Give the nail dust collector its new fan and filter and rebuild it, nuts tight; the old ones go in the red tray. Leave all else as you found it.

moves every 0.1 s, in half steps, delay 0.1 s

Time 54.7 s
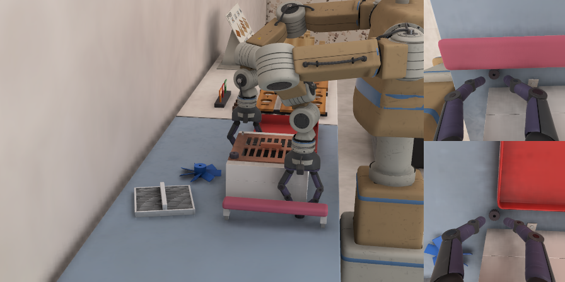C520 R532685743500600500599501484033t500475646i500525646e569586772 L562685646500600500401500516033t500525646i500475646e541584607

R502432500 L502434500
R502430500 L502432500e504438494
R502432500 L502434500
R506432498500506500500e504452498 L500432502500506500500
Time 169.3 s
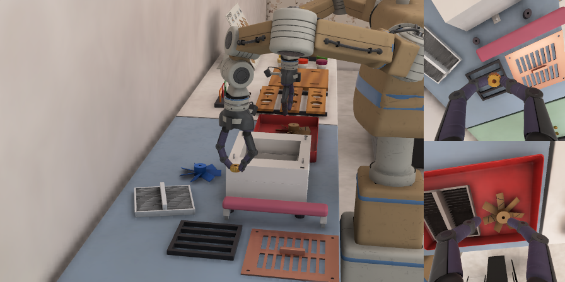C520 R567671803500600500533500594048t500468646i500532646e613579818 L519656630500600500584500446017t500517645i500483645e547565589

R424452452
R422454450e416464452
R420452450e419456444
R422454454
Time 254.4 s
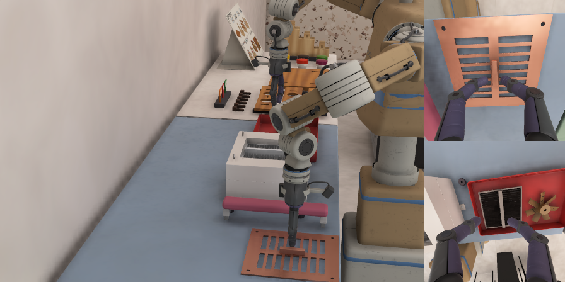C520 R557655765500600500533500594048t500467646i500532646e591564801 L552687596500600500483500402022t500519646i500481646e568585556

L502504500
L504512500
L504518500
L502522502
L502520502
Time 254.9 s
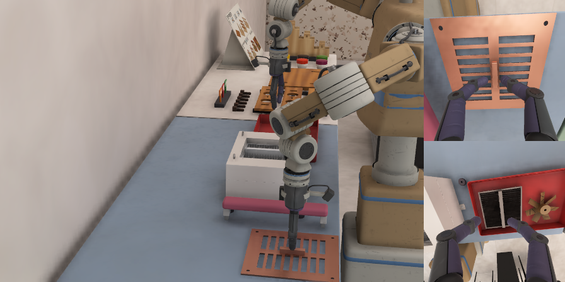C520 R557655765500600500533500594048t500467646i500532646e591564801 L552690596500600500483500402022t500519646i500481646e567588557

L502514500
L502506500
L504502500t500496500i500504500
L502500500
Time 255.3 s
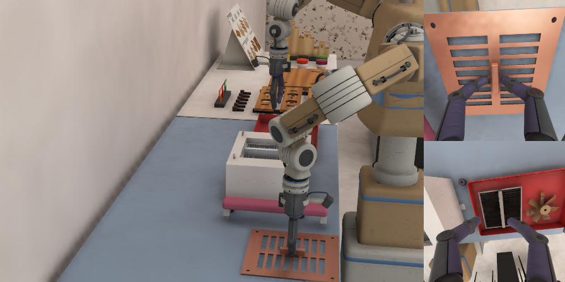C520 R557655765500600500533500594048t500467646i500532646e591564801 L552694596500600500483500402022t500519646i500481646e567589558

L502500500t500496500
Lt500496500i500504500
Lt500496500i500504500
Lt500501500i500504500
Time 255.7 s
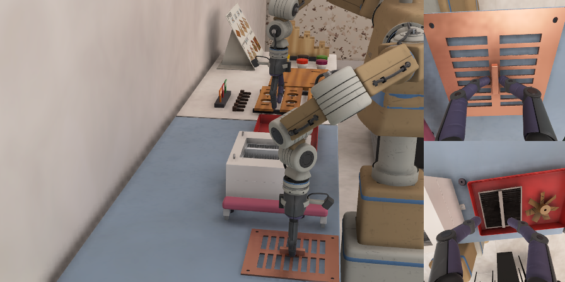C520 R557655765500600500533500594048t500467646i500532646e591564801 L552694596500600500483500402013t500515646i500485646e567589558

Lt500501500i500504500
Li500504500
Lt500495499i500505498
Lt500485494i500519491
Lt500477488i500531481
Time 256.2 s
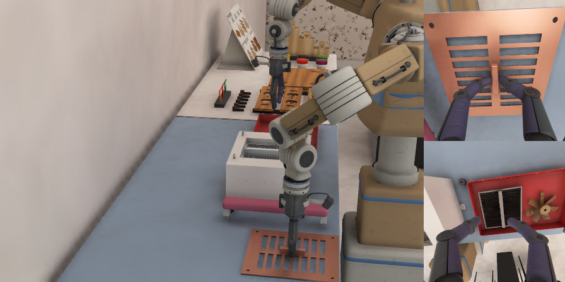C520 R557655765500600500533500594048t500467646i500532646e591564801 L552694596500600500483500402007t500513646i500489646e567589558

Lt500475486i500535477
Lt500475486i500535477
Lt500476487
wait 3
L502494500
hold
hold
L502492502
L502488502
L502482500
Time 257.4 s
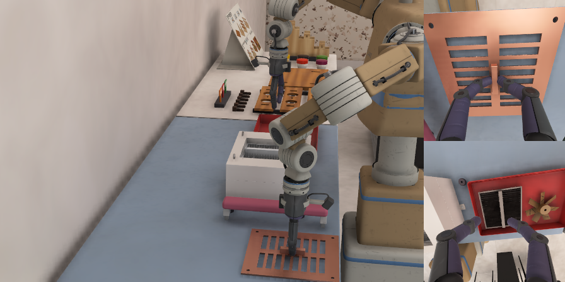C520 R557655765500600500533500594048t500467646i500532646e591564801 L552694596500600500483500402005t500512645i500490646e567589557

L502474500
L504456500
L502438504
L501418514
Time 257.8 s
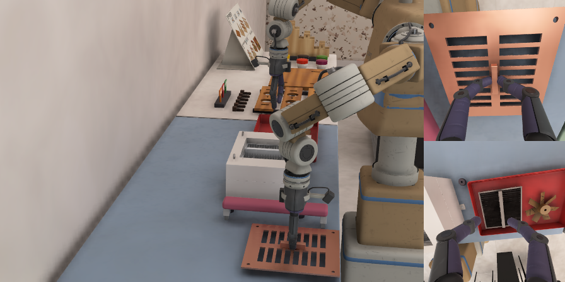C520 R557655765500600500533500594048t500467646i500532646e591564801 L552687596500600500483500402005t500512645i500490646e569585555

L501406526
Re498500498 L500406544e475452523
L499414562e460452540
L498428576500500498500e449444564
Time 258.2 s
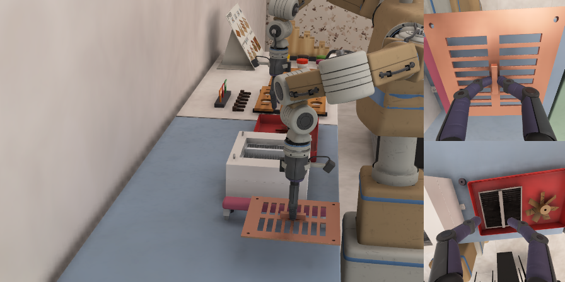C520 R557655765500600500533500594048t500467646i500532646e591564801 L552668603499600500483500402005t500512645i500490646e565576559

L498438586e446438577
L497452594e446452587
L499468598e449468594
L499484600e455480598
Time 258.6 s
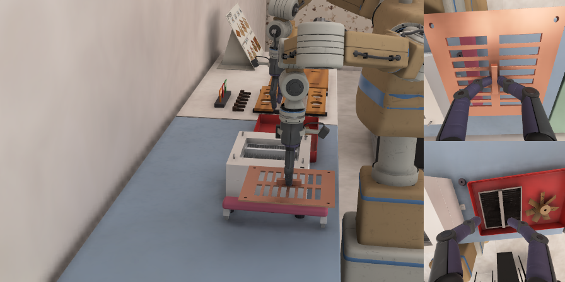C520 R557655766500600500533500594048t500467646i500532646e591564801 L550657622500600500483500401005t500512645i500490646e554565577

L499492604e459492602
L499496604e467500601
L497496602e477500599
L497496602e485500597
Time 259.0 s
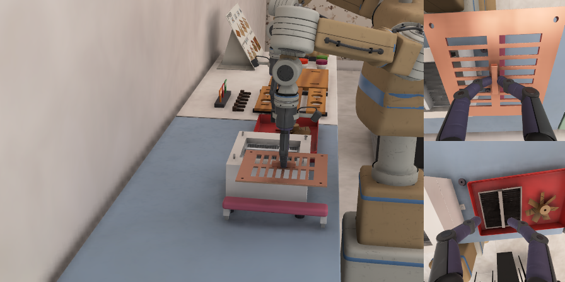C520 R557656766500600500533500594048t500467646i500532646e591564801 L550656645500600499483500401005t500512645i500490646e546564600

L497496600e493502596
L499496600e499506594
L497496600e507506594
L497496600e515506597
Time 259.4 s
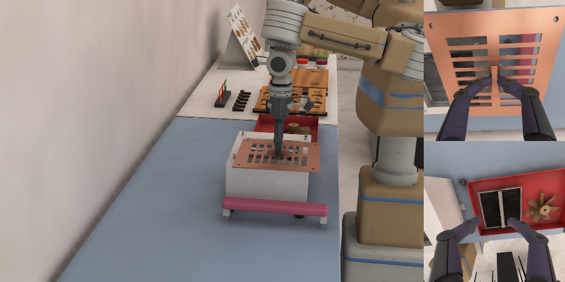C520 R557655766500600500533500594048t500467646i500532646e591564801 L548657668501600499483500401005t500512645i500490646e546565622

L497496596e521508593
L498500590e526510587
L498502578e528512577
L499502554e521512553
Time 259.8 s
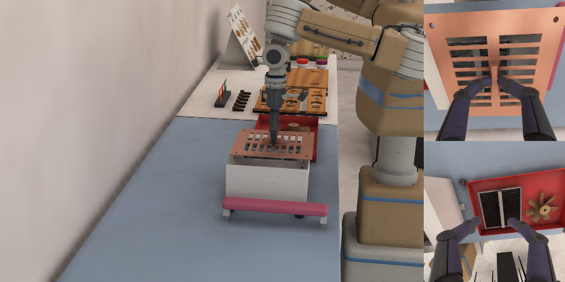C520 R557655766500600500533500594048t500467646i500532646e591564801 L547657689501600499483499401005t500512645i500490646e551567642

L499502530e514510533
L499500512e507504514
hold
hold
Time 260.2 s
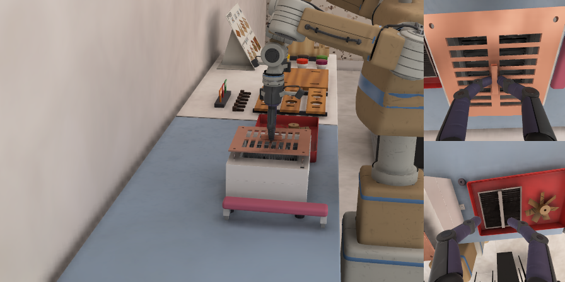C520 R557656766500600500533500594048t500467646i500532646e591564801 L547659696500600500483500401005t500512645i500490646e553568646

hold
hold
hold
L502496496
L502498494
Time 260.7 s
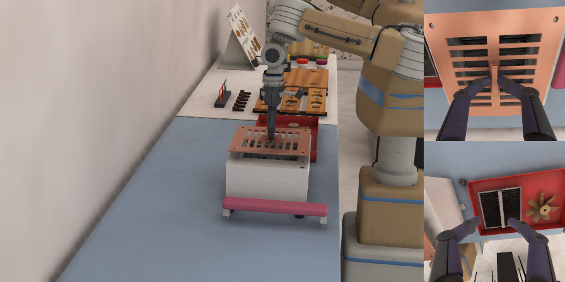C520 R557656766500600500533500594048t500467646i500532646e591564801 L547658695500600500483500402005t500512645i500490646e553568646

L500498492
hold
hold
hold
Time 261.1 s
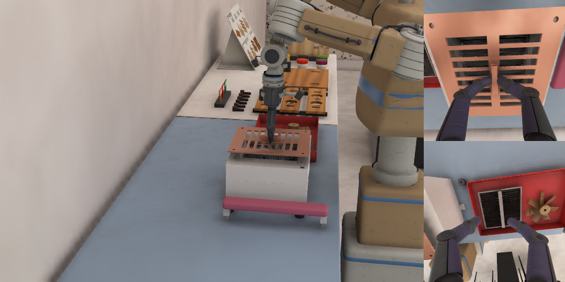C520 R557656766500600500533500594048t500467646i500532646e591564801 L547659695500600500483500401005t500512645i500490646e553568645

L504500498
L504506498
L504510498
L502508496
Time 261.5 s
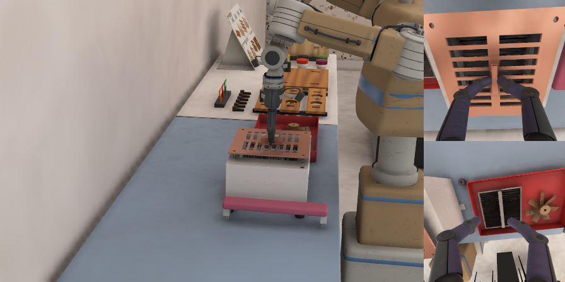C520 R557656766500600500533500594048t500467646i500532646e591564801 L547661695500600500483500402005t500512645i500490646e553569645

L502506496
L502504496
L502502498
hold
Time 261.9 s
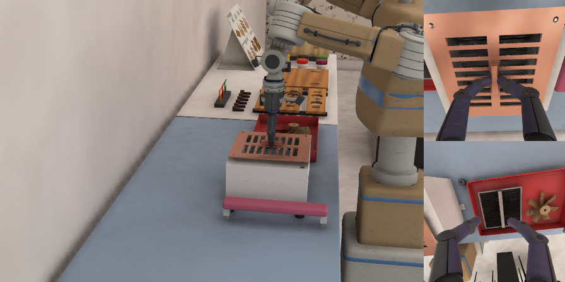C520 R557656766500600500533500594048t500467646i500532646e591564801 L547663695500600500483500401005t500512645i500490646e553571646

hold
hold
hold
L502498496
L502500496
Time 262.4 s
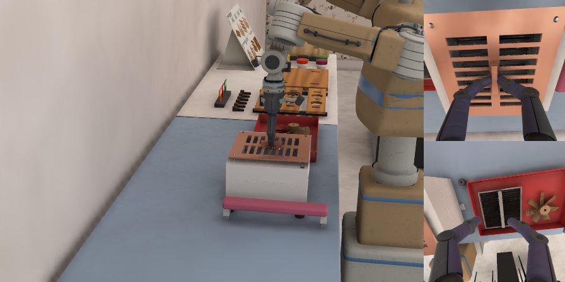C520 R557656766500600500533500594048t500467646i500532646e591564801 L547663695500600500483500401005t500512645i500490646e552571646

L502502498
L502504498t500481491i500527485
Lt500493497i500510496
Lt500501500i500499500
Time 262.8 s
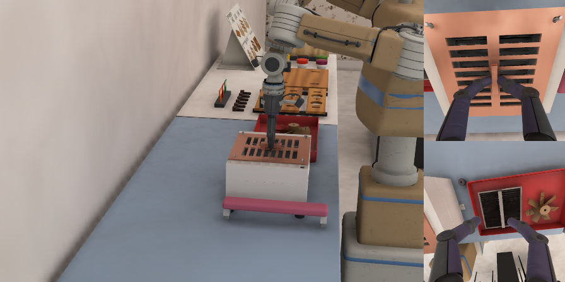C520 R557656766500600500533500594048t500467646i500532646e591564801 L547665695500600500483500402006t500512645i500490646e552572646

Lt500503500i500497500
Lt500505500i500495500
Lt500506500i500493500
Lt500504500
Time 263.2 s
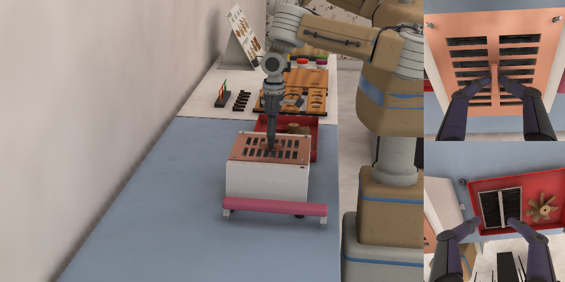C520 R557656766500600500533500594048t500467646i500532646e591564801 L547664695500600500483500401018t500518646i500484646e552572646

hold
hold
hold
R509498488500504500500t500505500i500495500 L502494496
R517498475500514500500 L502488496
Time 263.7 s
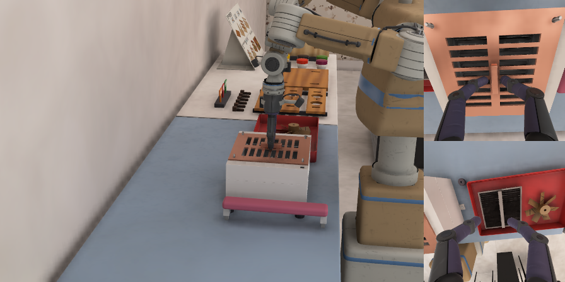C520 R557656766500600500534500594048t500467646i500532646e591564801 L547664695500600500483500402022t500519645i500481646e552572646

R528498457500540500500t500505500 L502478498
R539498442500568500500t500505500i500496500e479486473 L498470494500504500500t500506500i500495500
R547498430500588500500t500503499i500496499e472486463 L479468469500524500500
R550498424500598500500t500510497i500485496e466500458 L461470442500550500500
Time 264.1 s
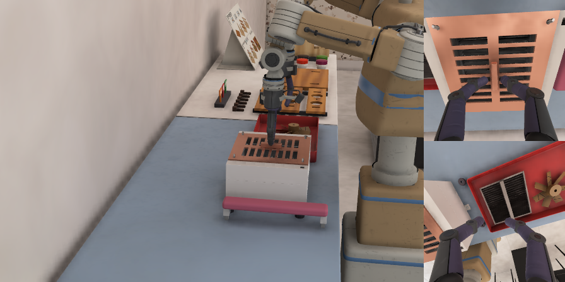C520 R565656754500600500572500569035t500474646i500526646e587562796 L545659693500600500475500403029t500523646i500478646e552568643

R552504420500604500500t500504499i500495499e460506454 L446480423500574500500
R550510424500602498500t500510497i500486496e458510448 L440492417500590500500
R545530434498592498500t500495502i500506502e459526446 L438496413500598500500
R536550450498576500500t500495502 L438498413500600500500
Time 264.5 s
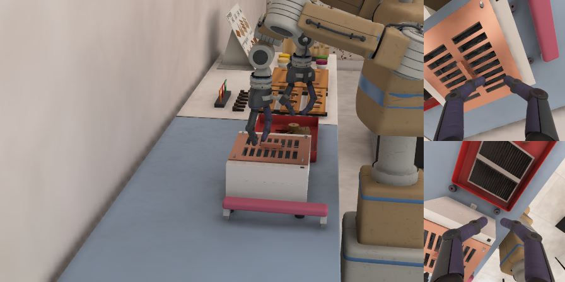C520 R575658740500600500599500511017t500482644i500516644e578565784 L534657678500600500429500430033t500525645i500476646e548561629

R521560473500546500500 L438500415500598502500
R508562492 L440506419500596502500e490504451
R502564500i500502501 L447528429500584502500e484534457
R502560500 L463550446500564500500e481558471
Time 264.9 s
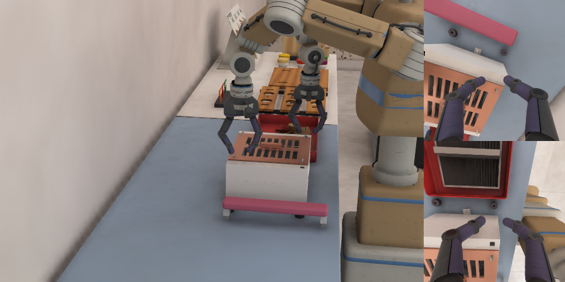C520 R578672735500600500599500483032t500475646i500524646e573577780 L520658660500600501400500494033t500525645i500476646e546562617

R502558500 L481560469498536500500e485562487
R502556500 L496562490e490554506
R502544500 L502562500500502502500e493554512
R502526500 L504562502e495550514
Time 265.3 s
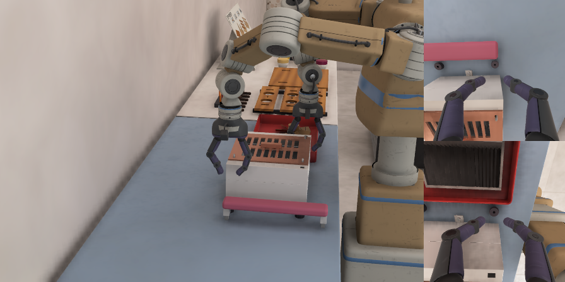C520 R578685735501600501599500483033t500475646i500525647e573587779 L516672654501600500401501517033t500525645i500476646e544574616

R502510500 L504562500e497554512
L502554498e498554510
L502542500
L502526500500500502500
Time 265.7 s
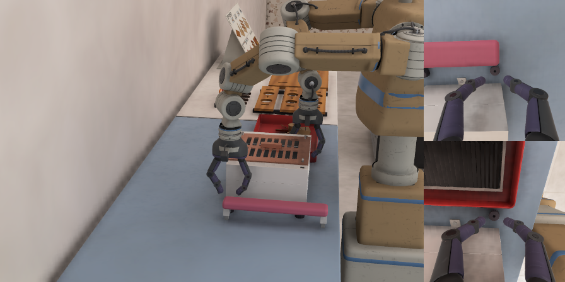C520 R578688735500600500599500483033t500475646i500525647e573589779 L516685654501600500401501517033t500525645i500476646e543584618

hold
L504500498
hold
hold
